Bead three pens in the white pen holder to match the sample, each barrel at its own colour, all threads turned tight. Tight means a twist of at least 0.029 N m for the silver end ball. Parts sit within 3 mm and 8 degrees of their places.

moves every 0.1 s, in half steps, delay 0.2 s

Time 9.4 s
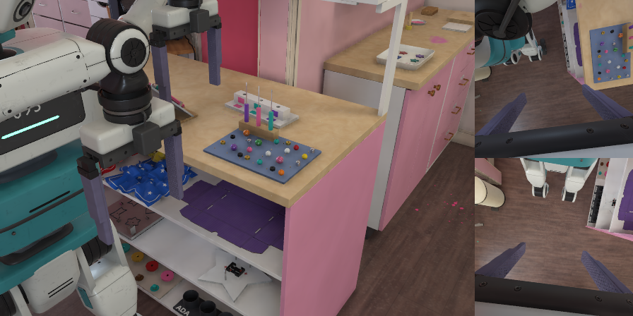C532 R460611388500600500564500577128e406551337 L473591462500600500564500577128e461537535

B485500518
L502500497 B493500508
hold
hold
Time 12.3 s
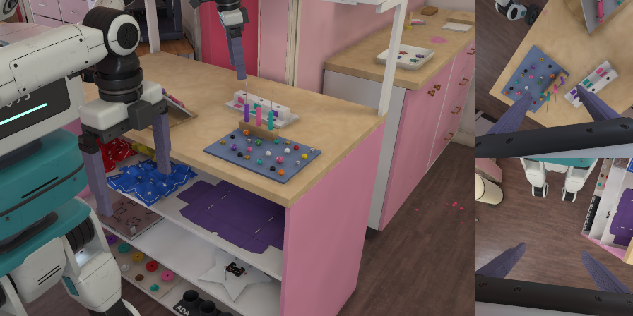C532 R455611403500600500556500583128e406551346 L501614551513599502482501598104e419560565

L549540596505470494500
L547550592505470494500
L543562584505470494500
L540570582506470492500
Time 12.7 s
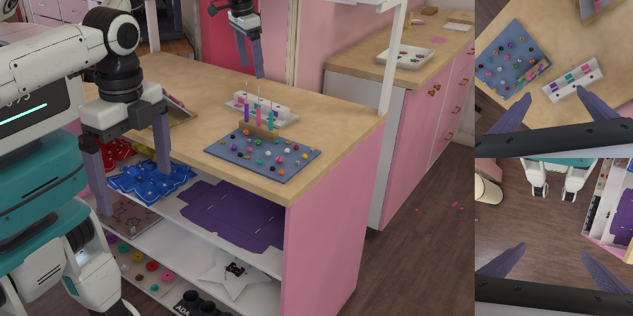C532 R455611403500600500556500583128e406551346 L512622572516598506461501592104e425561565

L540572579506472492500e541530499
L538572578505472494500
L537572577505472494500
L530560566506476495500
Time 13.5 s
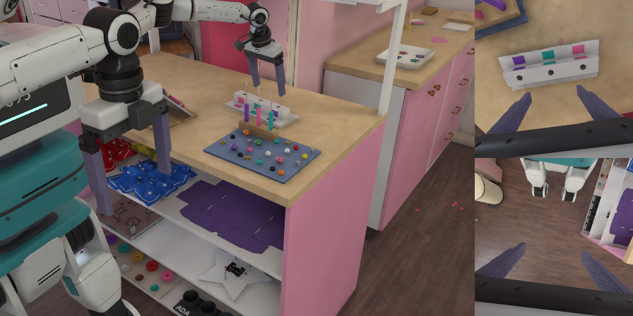C532 R455611403500600500556500583128e406551346 L527650600518597517430500572104e445572562

L499498502501500498500
hold
hold
L501516498
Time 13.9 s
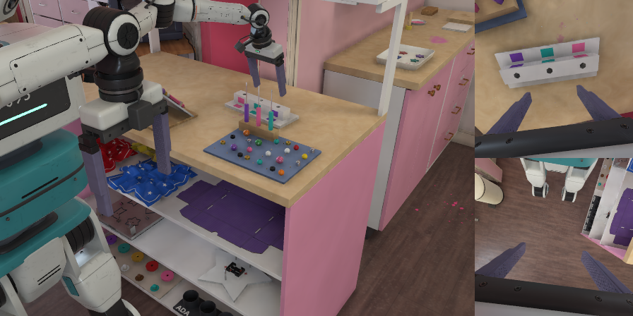C532 R455611403500600500556500583128e406551346 L527650601518597518430500571104e446573562

L502534497
L502546497
L498546499
L495532494
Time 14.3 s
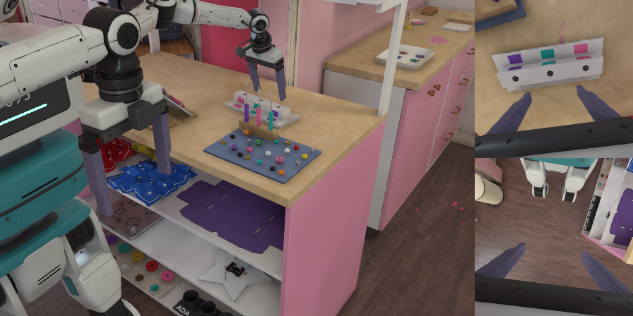C532 R455611403500600500556500583128e406551346 L527655601518597518430500571104e446573561

L490514490
L487502487
L487500487
L487500487
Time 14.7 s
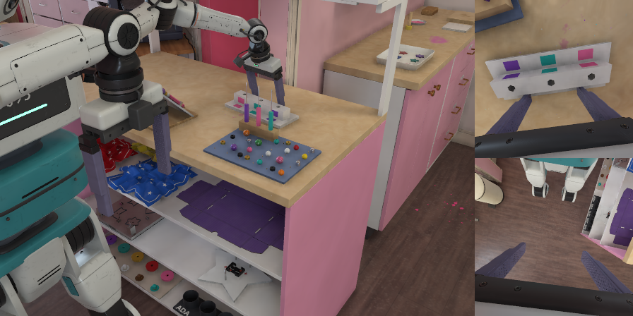C532 R455611403500600500556500583128e406551346 L526661599518597519429500571104e446574561

L480500480
L467500467
L453502453e461484511
L448502447e457484510
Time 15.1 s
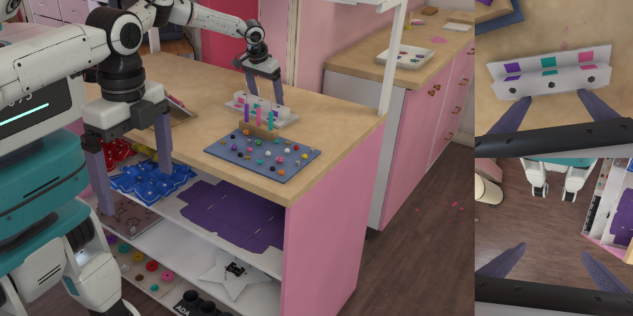C532 R456611403500600500556500583128e406551346 L525660598520596520429500571104e443571562

L454504452
L475504473
L500500497
L509484507
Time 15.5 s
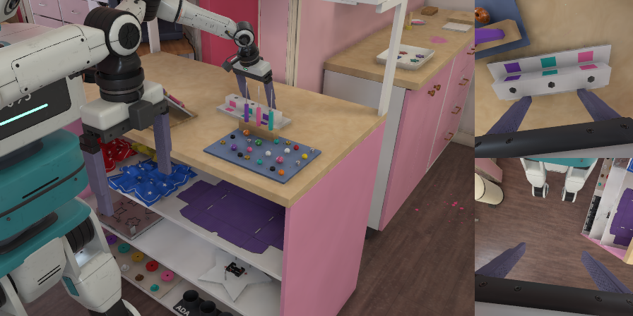C532 R455611403500600500556500583128e406551346 L518660591520596520429500570104e436568564

L513466513
L508458509
L503460502
L500476500
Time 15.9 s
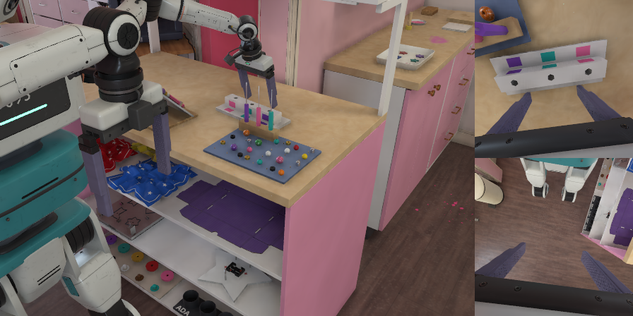C532 R455611403500600500556500583128e406551346 L519656593519597518429500571104e437568564

L500492500
hold
hold
L488500486500498500460
L472498471500498500460
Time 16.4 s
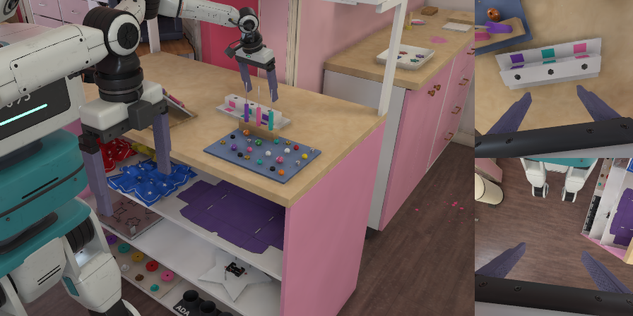C532 R455611403500600500556500583128e406551346 L519651593518597518430500571104e436567564

L451496449500498500460e448476505
L436498430500496500460e436472504
L426500420498494499460
L423500417499494502460
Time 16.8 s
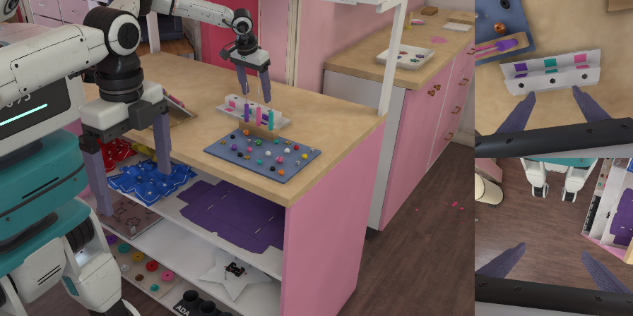C532 R455611403500600500556500583128e406551346 L514651587518596519429500570074e430564564

L425500414499496502500
L436500412499496502500e458478492
L473500411497494500500
L516500408497494500500
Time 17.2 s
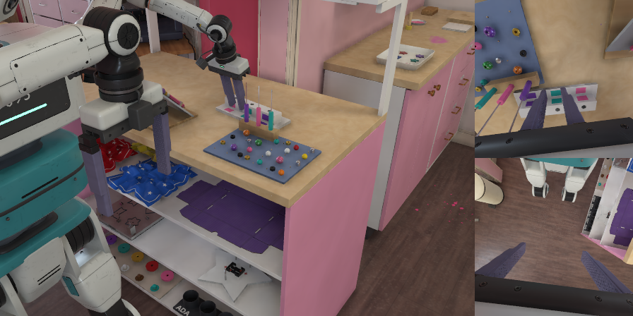C532 R455611403500600500556500583128e406551346 L497651569518596520426500567024e417555563

L546502409498496503500
L558502416499496502500
L548500436499496502500
L530500458
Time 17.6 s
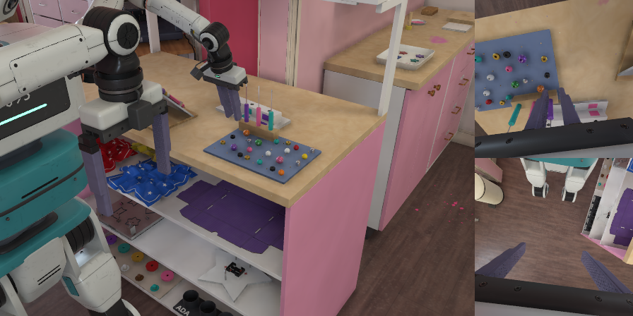C532 R455611403500600500556500583128e406551346 L498650549517596520423500564024e423556563

L516500479
hold
hold
hold
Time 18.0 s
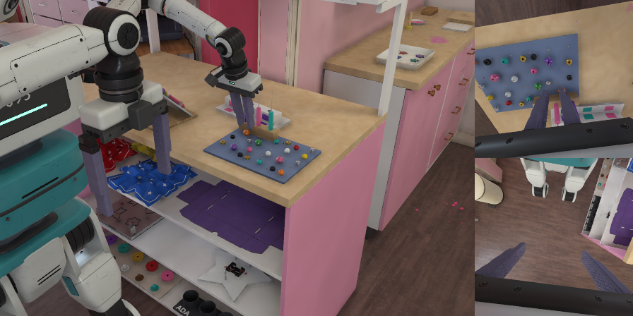C532 R455611403500600500556500583128e406551346 L505651539516597520422500563024e434560563

L509502512e502508501
L519504525e503510502
L531504539e507508501
L537502547e511506499
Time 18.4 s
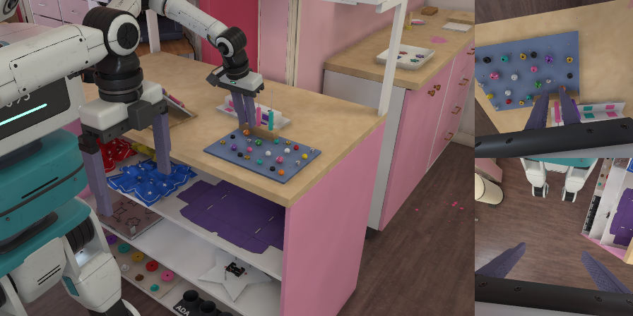C532 R455611403500600500556500583128e406551346 L507651541516597520422500563024e434561563

L534500541501498498500e511506499
L522500530e504506501
L511500516e503502500
hold
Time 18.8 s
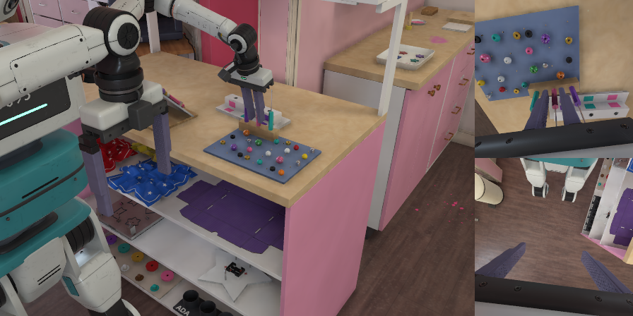C532 R455611403500600500556500583128e406551346 L514651549516597520422500562024e437562563

hold
L500500500
L500500500500500500483
hold
hold
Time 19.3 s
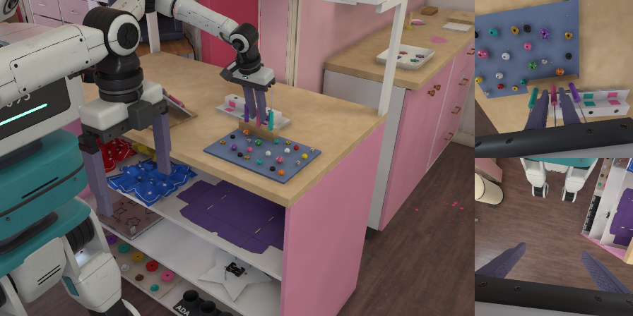C532 R455611403500600500556500583128e406551346 L515651551516597520422500562024e437562563

hold
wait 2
L500498500
L500486500
L502470501500500500504
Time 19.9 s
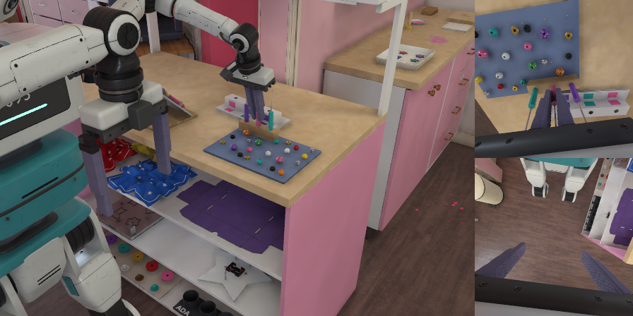C532 R455611403500600500556500583128e406551346 L515651551516597520422500562011e437562563

L503444502
L503424510500502500500
L509430527500504500500
L512450547500504500500e488502503
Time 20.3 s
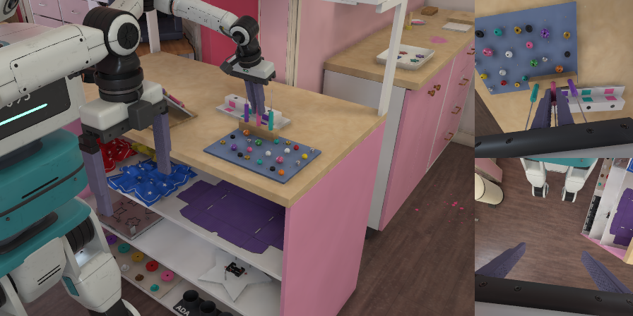C532 R455611403500600500556500583128e406551346 L515644551516597520422500562011e435561563

L499478570500504500500
L478502587500504500500
L464510591500506500500
L458512589
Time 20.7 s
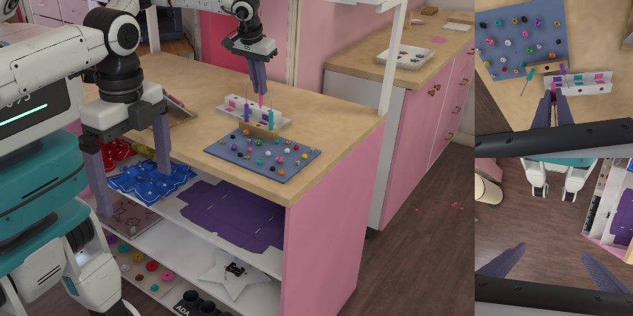C532 R455611403500600500556500583128e406551346 L516633561517597519424500565011e431560563

L455514587503504500500
L454514586503506500500e458508505
L455514584e464512505
L460514578500504500500e475512503
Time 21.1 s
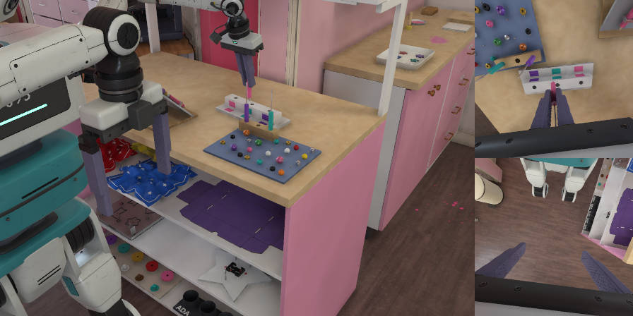C532 R455611403500600500556500583128e406551346 L507636580518597519426500568011e421559564

L471514556e485512503
L483512535
L493506515
L498502503
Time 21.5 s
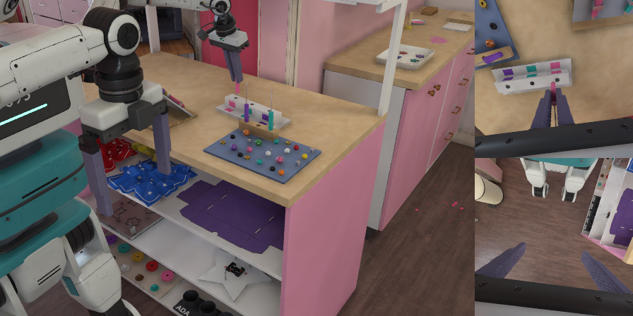C532 R455611403500600500556500583128e406551346 L499639596519597518429501570011e415562565

hold
hold
hold
L500504500
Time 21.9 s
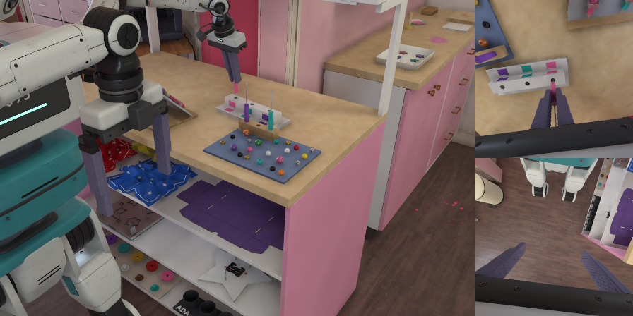C532 R455611403500600500556500583128e406551346 L498640598518597519429500570011e414562565

L500510500
L500512500
L500510500
L500510500
L500512500
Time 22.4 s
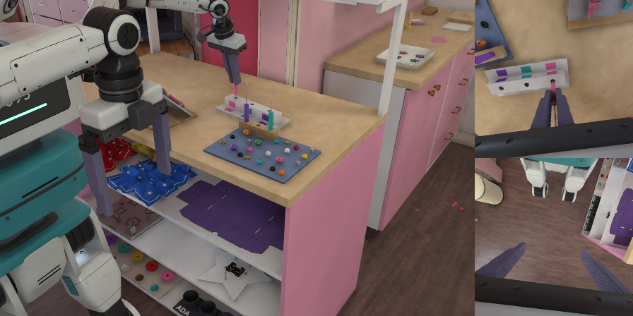C532 R455611403500600500556500583128e406551346 L498642598518597518429500570011e415563565

L500512500
L501512498
L501510498
L500510500
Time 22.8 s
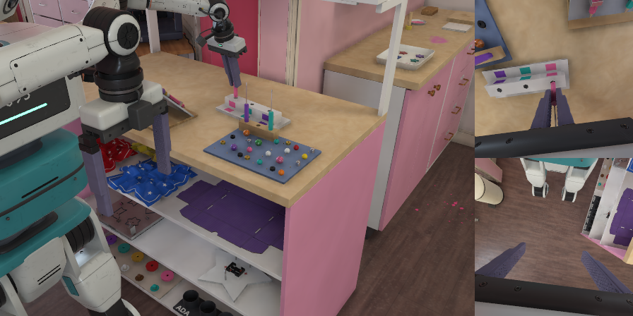C532 R455611403500600500556500583128e406551346 L498644598518597518429500570011e415563566

L499512502
L500512500
L500510500
L500510500
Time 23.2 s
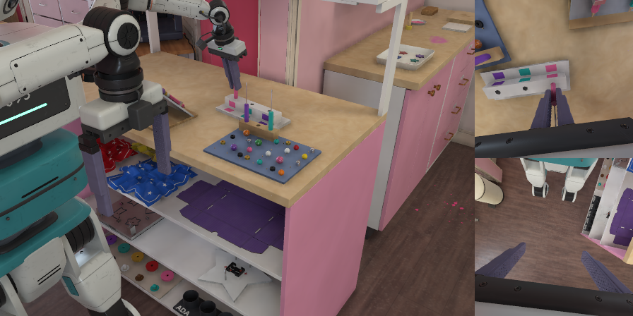C532 R455611403500600500556500583128e406551346 L498647598518597518429500570011e415564566

L500510500
L500510500
L500510500
hold
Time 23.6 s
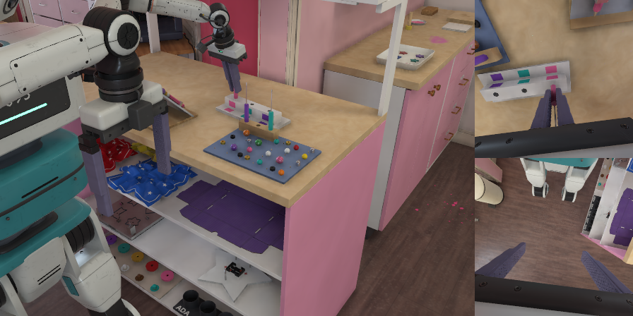C532 R455611403500600500556500583128e406551346 L498649598518597519429500570011e416565566

L500502500
hold
hold
L500502500500502500513
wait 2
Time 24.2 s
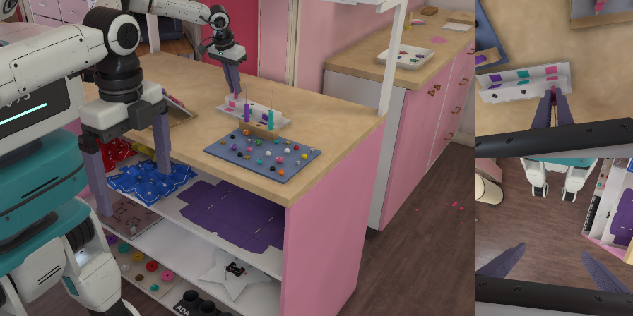C532 R455611403500600500556500583128e406551346 L498650598518597519429500570011e416565566

hold
L495500494
L485498483
L475496468499498502500
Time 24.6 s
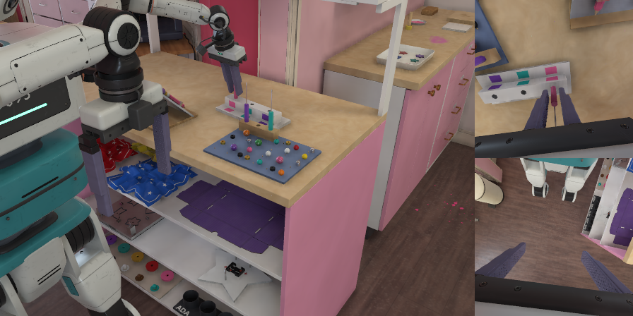C532 R455611403500600500556500583128e406551346 L498650598519597518429500571024e416565566

L467494444e466486494
L471496424496498505500
L484498404492496507500
L495502392491496508500
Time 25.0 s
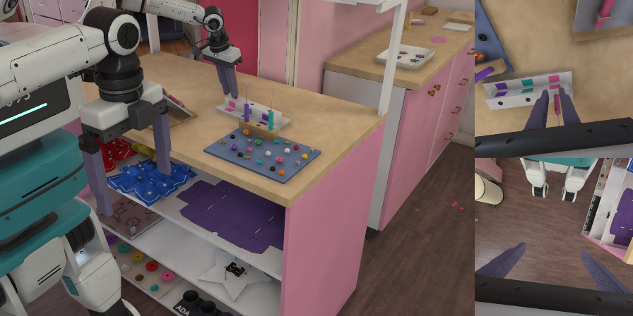C532 R455611403500600500556500583128e406551346 L493650591518597518429500570024e411562565

L500504389490496510500e523494500
L509502391490496510500e536502503
L525502396488496509500e552510505
L542502404488494509500
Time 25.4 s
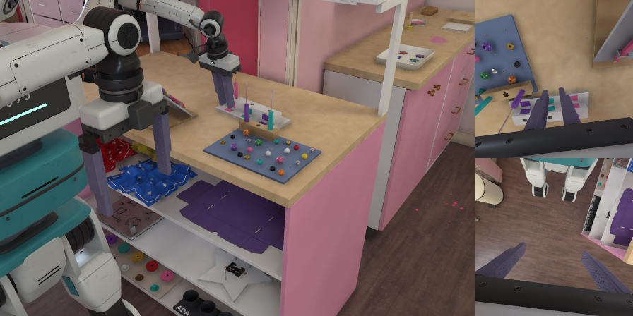C532 R455611403500600500556500583128e406551346 L491650569512598514427500568024e412559564

L560502413489494507500
L569502417489496507500
L571502421489496507500
L562500434492496507500
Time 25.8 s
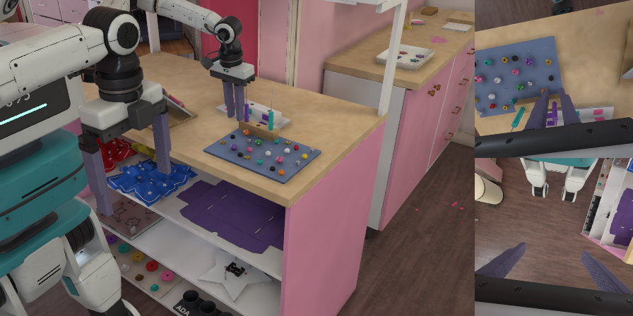C532 R455611403500600500556500583128e406551346 L499650547505600507424500565024e427562564

L544500453495498504500
L525500471496500502500
hold
hold
